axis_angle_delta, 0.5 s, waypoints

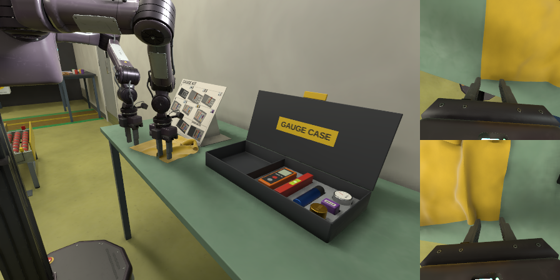R 420 -179 851, 0 0 -100, 30 -95 0, 41. L 357 20 858, 0 1 -100, 30 -95 -1, 41. Base. Camera 84 -957 1229, 54 76 -36, 81 -58 1

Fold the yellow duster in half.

right position: 0.0 0.3 -2.0; rotation: 0.73 -0.67 -0.15 0.1; gripper: 3.1
left position: -0.2 -0.3 -2.8; rotation: -0.80 -0.60 -0.05 0.1; gripper: 3.1
base: 0.0 0.0 0.0
